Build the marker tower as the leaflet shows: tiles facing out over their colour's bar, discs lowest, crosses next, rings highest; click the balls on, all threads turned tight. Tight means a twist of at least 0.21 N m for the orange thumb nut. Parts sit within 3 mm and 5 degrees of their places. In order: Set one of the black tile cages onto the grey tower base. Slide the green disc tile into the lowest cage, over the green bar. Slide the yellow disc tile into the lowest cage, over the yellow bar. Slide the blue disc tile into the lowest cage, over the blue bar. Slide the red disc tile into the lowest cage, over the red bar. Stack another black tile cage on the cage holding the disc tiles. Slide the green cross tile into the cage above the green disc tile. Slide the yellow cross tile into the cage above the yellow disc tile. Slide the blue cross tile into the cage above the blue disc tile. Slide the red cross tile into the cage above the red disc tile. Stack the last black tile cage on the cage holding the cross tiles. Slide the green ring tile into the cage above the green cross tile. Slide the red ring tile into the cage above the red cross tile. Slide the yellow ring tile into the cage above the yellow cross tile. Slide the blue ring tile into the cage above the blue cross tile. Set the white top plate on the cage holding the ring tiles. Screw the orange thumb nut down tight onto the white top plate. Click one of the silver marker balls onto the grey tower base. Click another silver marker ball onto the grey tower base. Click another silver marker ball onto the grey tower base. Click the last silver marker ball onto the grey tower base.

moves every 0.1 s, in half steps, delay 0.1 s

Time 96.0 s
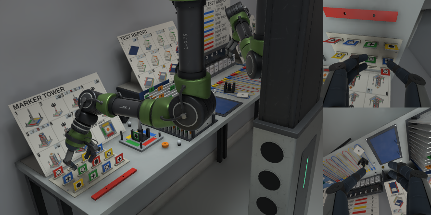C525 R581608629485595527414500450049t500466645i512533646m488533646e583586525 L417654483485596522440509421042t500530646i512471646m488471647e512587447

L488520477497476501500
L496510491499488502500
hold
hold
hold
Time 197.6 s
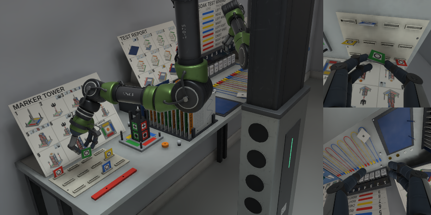C525 R582609655485595527413500451050t500466645i512533646m488533646e582586551 L421648510488596524427508432029t500524645i512472647m488483645e518586470

L585436593500572500500
L588440596500572500500
L589446597500572500500
L588448599501572498500
L590452600501572498500
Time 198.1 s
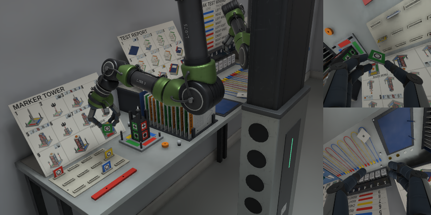C525 R582609655485595527413500451050t500466645i512533646m488533646e582586551 L441635532501597526402506481029t500524645i512472647m488483645e522585464

L590456600501574498500
L588462596501574498500
L577472583501570498500
L561482567501562498500
L540496543501548498500
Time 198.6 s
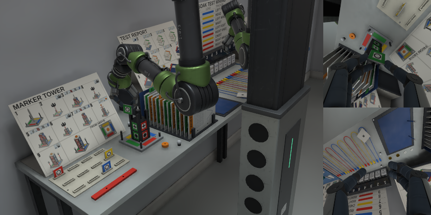C525 R582609655485595527413500451050t500466645i512533646m488533646e582586551 L459627551514597520406507534029t500524645i512472647m488483645e517586464

L523504525501534498500
L508504509503518499500
L503502502503508499500
hold
hold
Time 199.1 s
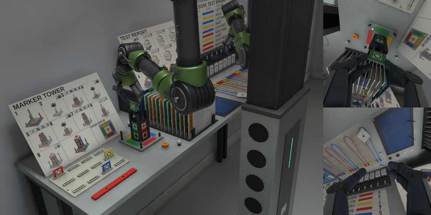C525 R582609655485595527413500451050t500466645i512533646m488533646e582586551 L462628555518597519412507548029t500524645i512472647m488483645e515586466

hold
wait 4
L499504497498502496500
L498508499497504494500t500494499i500512497
L497512501497504494500
L497516501499502495500
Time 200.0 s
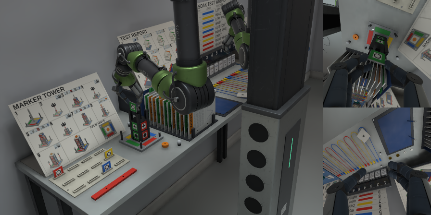C525 R582609655485595527413500451050t500466645i512533646m488533646e582586551 L461629555521596517413510549029t500524645i512473647m488483645e515586467

L501524498499498497500
L502528497500494500500
L503528495500492500500
L502524497500492500500
L501514498
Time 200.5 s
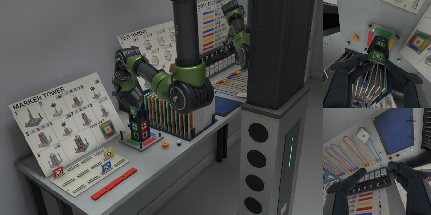C525 R582609655485595527413500451050t500466645i512533646m488533646e582586551 L461634555522596517412512546029t500524645i512473647m488483645e515586467

hold
hold
Lt500496499i500509498
Lt500499500i500503499
Lt500501500i500499500m500499500
Lt500502500i500498500m500498500
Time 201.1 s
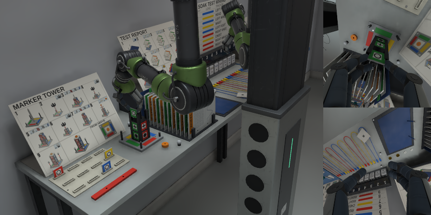C525 R582609655485595527413500451050t500466645i512533646m488533646e582586551 L461635555521596518411511545030t500524645i512472647m488483645e515586467

Lt500504500i500497500m500496500
Lt500505500i500497500m500495500
hold
L501500498i500500499m500496500
L501496498i500502500m500495501
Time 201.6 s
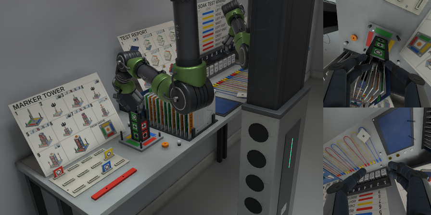C525 R582609655485595527413500451050t500466645i512533646m488533646e582587551 L461636555522596517411512545039t500529645i512468647m488478645e515586467

L501484498m500495502
L500470496502498501500t500501500i500502500m500495501
L494462490502492501500
L481464480501482503500m500498500
L455478458501470503500
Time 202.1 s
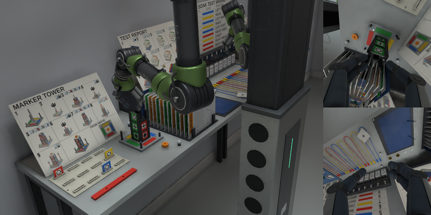C525 R582609655485595527413500451050t500466645i512533646m488533646e582586551 L461631554521596519410511543042t500530645i512470647m488472646e515586467

L429494434501460505500
L406512414501454505500
L395524405500452507500
L390532402500452507500
L388538401499452509500
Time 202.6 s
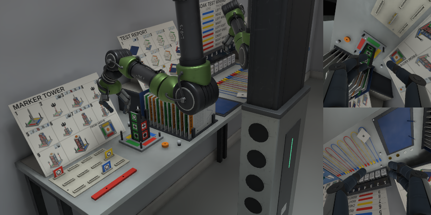C525 R582609655485595527413500451050t500466645i512533646m488533646e582586551 L442632539511596525401508513042t500530645i512471647m488471646e519586467

L388540401499454509500
L388544401498454508500
L390548402498456508500
L392552403498456508500
L393556404496454507500
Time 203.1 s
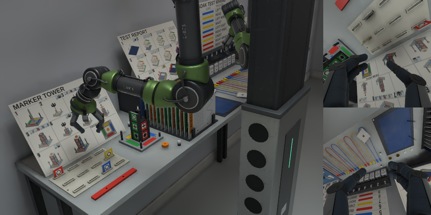C525 R582609655485595527413500451050t500466645i512533646m488533646e582586551 L417641518497596526402503478042t500530645i512471647m488471646e514587473

L394558407495452509500
L404560418495454509500
L421558429496458507500
L447550451497466505500
L470536471497476505500
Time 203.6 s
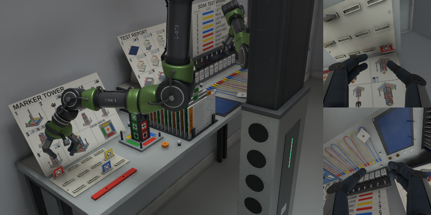C525 R582609655485595527413500451050t500466645i512533646m488533646e582586551 L396654500485597521415498447042t500530645i512471647m488471646e501586477

L488520489
L496508495498494503500
hold
hold
hold
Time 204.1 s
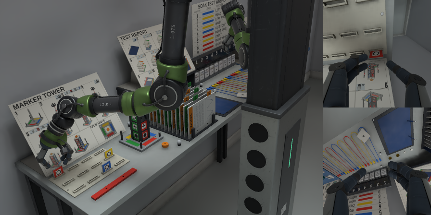C525 R582609655485595527413500451050t500466645i512533646m488533646e582586551 L393658497481596518420496440042t500530645i512471647m488471646e500586477

hold
hold
L503506499
L503516499502500501500
L503528499
L501536498
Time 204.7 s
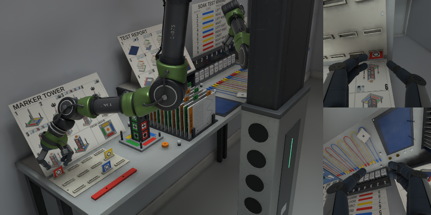C525 R582609655485595527413500451050t500466645i512533646m488533646e582586551 L393661497481596519420496440042t500530645i512471647m488471646e499586477

L501532498
L500524500
hold
Lt500497500i500504500m500504500
L503500499t500496500i500505500
